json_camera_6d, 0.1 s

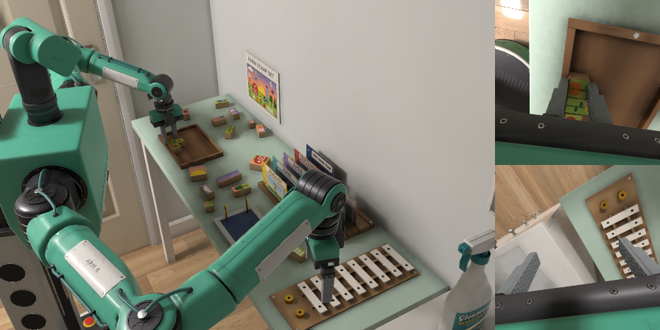R 144 222 1047, 6 82 57, -15 -55 82, 110. L -284 -98 1884, 6 82 57, 89 -31 34, 26. Base. Camera 1004, -6 -82 -57
{"right": {"position": [0.144, 0.222, 1.047], "rotation": [-0.987, 0.134, -0.092, -0.152, -0.552, 0.820], "gripper": 0.110}, "left": {"position": [-0.284, -0.098, 1.884], "rotation": [-0.453, -0.486, 0.748, 0.889, -0.307, 0.339], "gripper": 0.026}, "base": [0.000, 0.000, 0.000]}

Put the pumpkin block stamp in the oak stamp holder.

{"right": {"position": [0.144, 0.222, 1.047], "rotation": [-0.987, 0.134, -0.092, -0.152, -0.553, 0.820], "gripper": 0.110}, "left": {"position": [-0.284, -0.098, 1.884], "rotation": [-0.453, -0.486, 0.748, 0.889, -0.307, 0.339], "gripper": 0.036}, "base": [0.000, 0.000, 0.000]}
